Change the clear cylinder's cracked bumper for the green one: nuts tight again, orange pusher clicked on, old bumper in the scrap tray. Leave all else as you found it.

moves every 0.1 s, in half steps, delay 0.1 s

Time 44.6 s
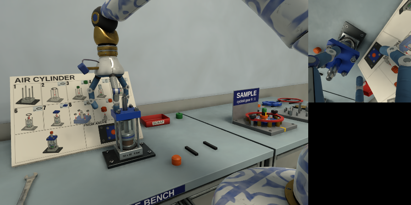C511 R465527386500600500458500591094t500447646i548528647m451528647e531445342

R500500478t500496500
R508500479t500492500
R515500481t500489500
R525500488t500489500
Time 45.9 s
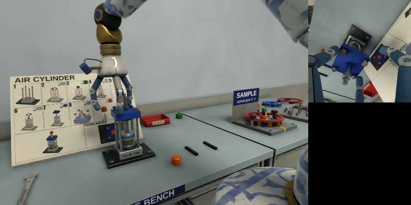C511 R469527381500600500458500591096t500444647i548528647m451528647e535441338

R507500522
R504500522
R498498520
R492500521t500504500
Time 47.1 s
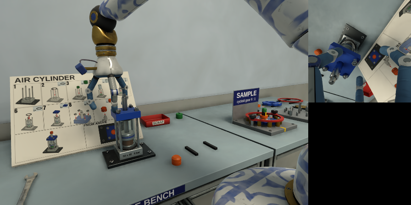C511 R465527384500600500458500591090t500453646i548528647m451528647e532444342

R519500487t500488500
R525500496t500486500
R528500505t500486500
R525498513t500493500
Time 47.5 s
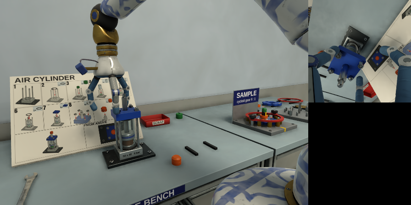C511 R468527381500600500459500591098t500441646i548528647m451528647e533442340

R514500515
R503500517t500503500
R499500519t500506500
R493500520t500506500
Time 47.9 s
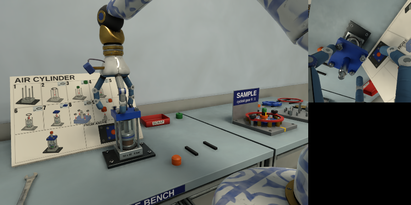C511 R470527385500600500458500591099t500438646i548528647m451528647e535442341

R486498517t500507500
R477500508t500505500
R476500496t500503500
R478500482
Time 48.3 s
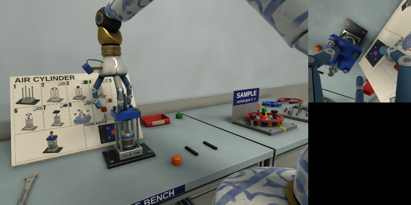C511 R467527388500600500458500591095t500445646i548528647m451528647e533444343

R489500480t500500501
R499500480t500497501
R505498479
R510500478t500491500
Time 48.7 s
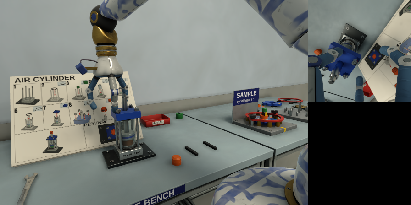C511 R465527384500600500458500591090t500453647i548528647m451528647e532444342

R519500484t500487500
R525500493t500484500
R530500502t500481500
R532500510t500481499
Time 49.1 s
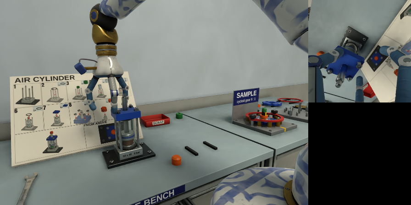C511 R466527381499600500459500591093t500448647i548528647m451528647e533442340

R520498517
R505500518t500503500
R496500519t500508501
R493500520
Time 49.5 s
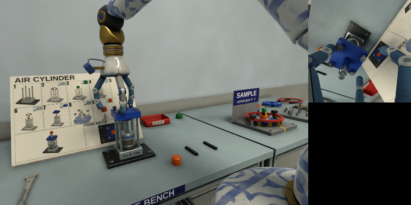C511 R470527385500600500458500591100t500437646i548528647m451528647e535442340

R487500515t500505500
R478500507t500504500
R476500496
R480500486
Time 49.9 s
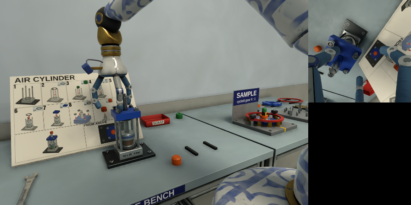C511 R467527388500600500458500591095t500445647i548528647m451528647e533444343

R489498480t500499500
R499500477
R506500477t500495500
R514498480t500492500
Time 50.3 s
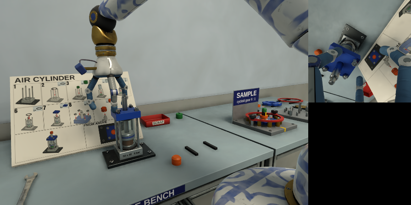C511 R465527384500600500458500591091t500451647i548528647m451528647e531444342

R522500486t500490500
R527500492t500492499
R524498497t500497499
Rt500501500
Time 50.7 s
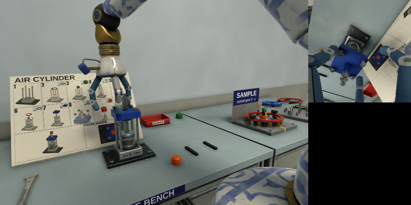C511 R469527381500600500458500591098t500441646i548528647m451528647e534441339

Rt500503501
hold
Rt500502500
R500496500
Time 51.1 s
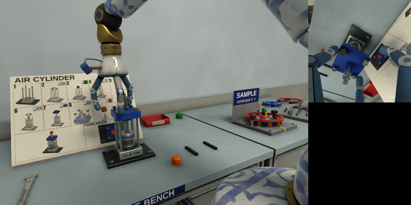C511 R470527381500600500458500591096t500443647i548528647m451528647e535441339

R497488500
R505484503
R520484509
R540488516
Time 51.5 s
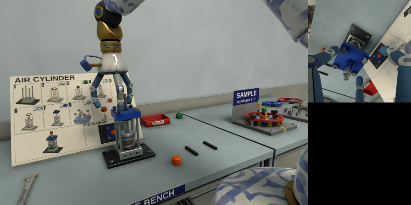C511 R470525381500600500458500591096t500444647i548528647m451528647e535440338

R554494523
R553500522
R536506515
R518512510
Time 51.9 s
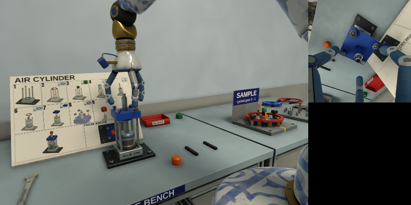C511 R480524386500600500458500591096t500444647i548528647m451528647e541437337

R503518510
R501516513
R505508513
R509500516t500501500
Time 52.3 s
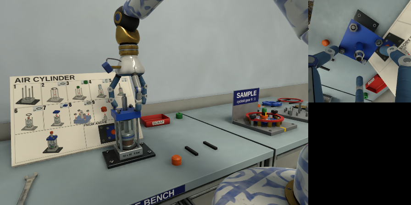C511 R482527388500600500458500591097t500442646i548528647m451528647e541438339

R505500518
R499500519t500502500
R493502520t500503500
R486500517
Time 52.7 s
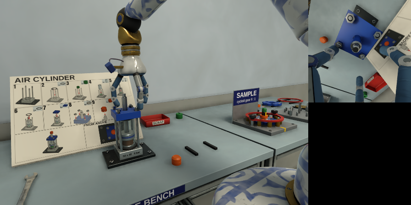C511 R482527392500600500458500591096t500443646i548528647m451528647e541440341

R478500507
R476500496
R480500486
R491500481t500499500
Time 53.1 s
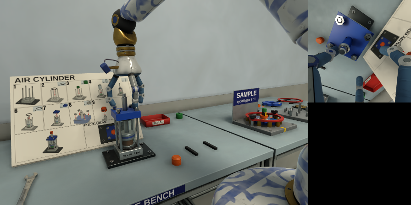C511 R478527392500600500458500591094t500446646i548528647m451528647e538441342

R499500477t500498501
R505500479t500495501
R511500481t500492501
R519502487t500488500
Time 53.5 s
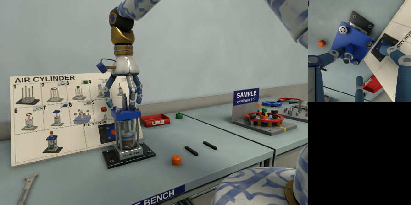C511 R477527389500600500458500591089t500453647i548528647m451528647e538440340

R525502493t500485500
R528502502t500486499
R521502512t500493499
R511500515t500501500
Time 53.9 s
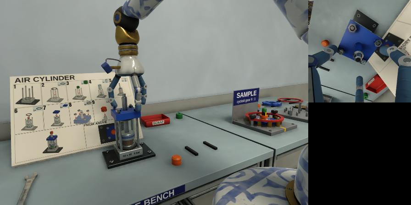C511 R482528388500600500458500591099t500439646i548528647m451528647e541438339

R506498516t500505501
R501500520t500506501e503508517
R493500520t500504500
R486500517t500504500
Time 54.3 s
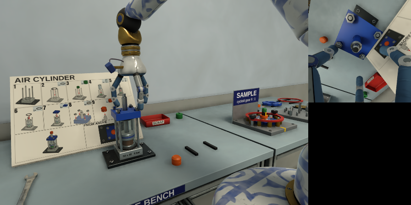C511 R482527391500600500458500591098t500441647i548528647m451528647e541439341

R478500507
R476500496t500502500
R479500485
R489500480t500499500
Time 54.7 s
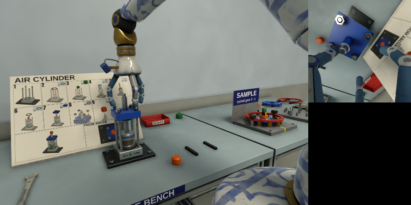C511 R478527392500600500458500591095t500446647i548528647m451528647e539442343

R499500477
R505500479t500495500
R511500481t500491500
R519500487t500488500
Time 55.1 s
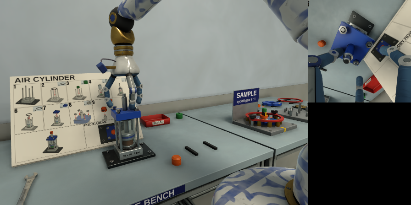C511 R477527389500600500458500591090t500453646i548528647m451528647e539440341

R526502494t500486500
R527502504t500489500
R519502511
R510498514t500503500
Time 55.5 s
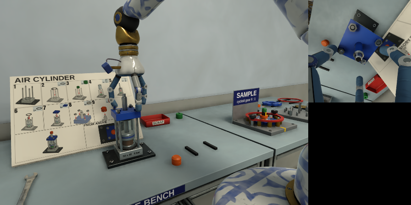C511 R482527388500600500458500591099t500439646i548528647m451528647e541438339

R505498518t500505500
R499500519t500505500
R493502520t500503500
R484500516t500504500
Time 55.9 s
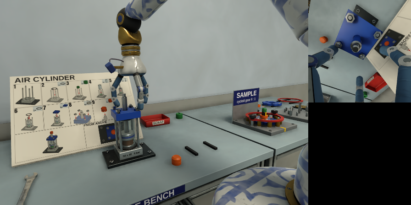C511 R482527391500600500458500591098t500441646i548528647m451528647e541439341

R478500507
R476500496
R480500486
R489500480
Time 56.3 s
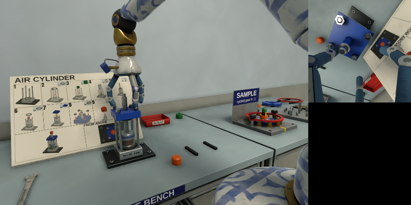C511 R478527392500600500458500591095t500445646i548528647m451528647e539442343

R499500477t500498501
R506500477
R511500481t500491501
R520502485t500487500
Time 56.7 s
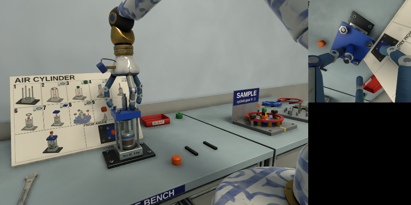C511 R477527389500600500458500591089t500454647i548528647m451528647e539440341

R530502489t500485500
R529502496t500487499
hold
R503500500t500503500
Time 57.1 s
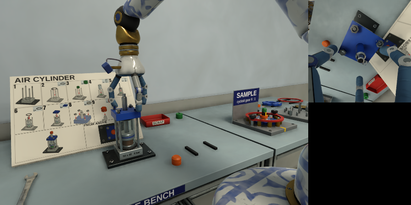C511 R482527387500600500458500591099t500439646i548528647m451528647e542438339

Rt500506500
hold
R501498506
R501498513
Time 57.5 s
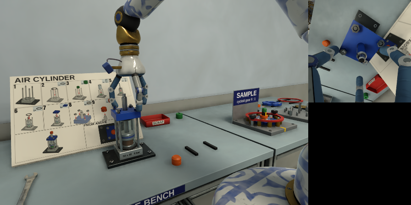C511 R482527387500600500458500591096t500443646i548528647m451528647e542438338

R503500519
R502500521
R498500520
R491502520t500503501
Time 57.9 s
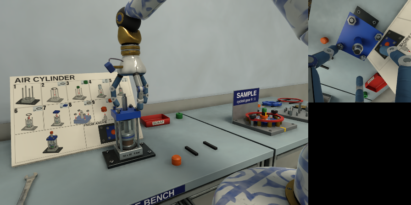C511 R482527390500600500458500591097t500442646i548528647m451528647e541439340

R484500516t500504501
R477502506
R475500494t500503500
R475500483t500502500
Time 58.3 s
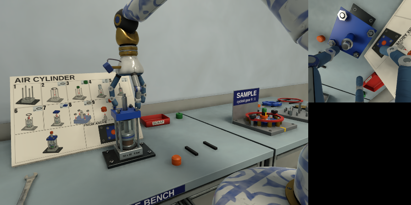C511 R480527393500600500457500590095t500445647i548528647m451528647e539441343

R488500479
R498500479t500498500
R505500479t500495500
R511500481t500492500
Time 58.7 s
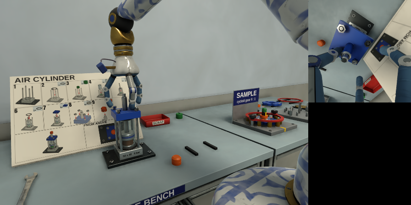C511 R477527390500600500458500591091t500451647i548528647m451528647e538441342

R519502487t500490500
R524500497t500490500
R525500506t500491500
R519500511
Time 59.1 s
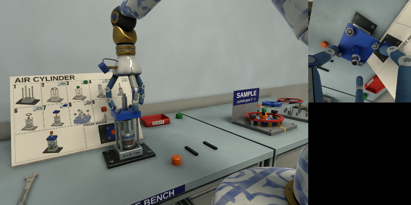C511 R480527387500600500459500591098t500440647i548528647m451528647e540439339

R510500514
R505500518t500503500
R501500520t500505500
R493500520t500506500
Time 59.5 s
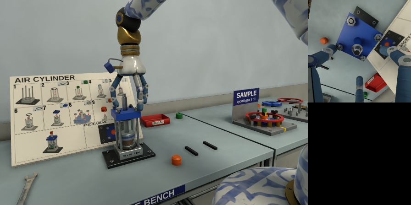C511 R482527391500600500458500591099t500438646i548528647m451528647e541439341

R484500516t500508500
R475500507t500506500
R473500496t500504500
R477500484
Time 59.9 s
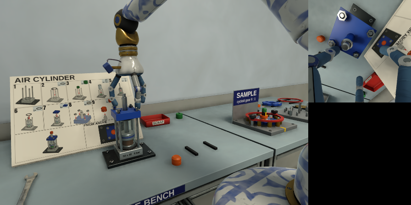C511 R479527393500600500457500591094t500446646i548528647m451528647e539441343

R490500479t500499500
R498500479t500497500
R504500481t500494500
R511500481t500491501
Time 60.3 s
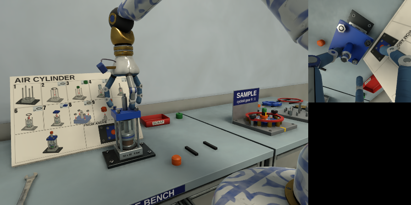C511 R477527389500600500458500591091t500451646i548528647m451528647e538440341

R519500487t500489501
R523500494t500489500
R527500504
R519500511t500497499
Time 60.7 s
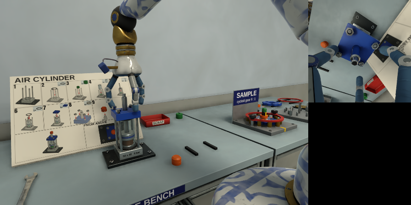C511 R480527387500600500459500591098t500440647i548528647m451528647e540439339

R510500514t500501500
R505500518t500504500
R501500520t500505500
R493500520t500506500
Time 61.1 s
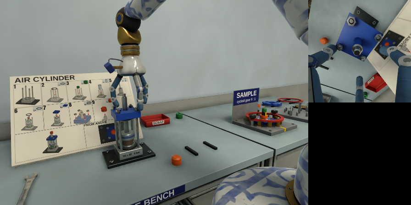C511 R482527390500600500458500591099t500438646i548528647m451528647e541439340

R483500517t500507501
R475500507t500506501
R473500496t500505500
R477500484
